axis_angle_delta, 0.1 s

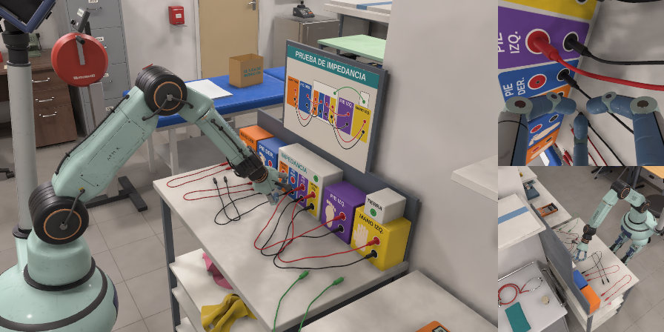R 644 80 922, 63 28 -72, -78 19 -60, 15, tips 0 -15 132, 14 8 133, -14 8 133. Camera -59 -963 1677, 44 77 -47, 87 -49 1

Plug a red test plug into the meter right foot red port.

position: -0.9 4.4 0.2; rotation: -0.85 0.25 -0.47 6.3; gripper: 0.7; thumb: 0.0 0.4 0.0; index: -0.4 -0.3 0.0; middle: 0.3 -0.2 0.0
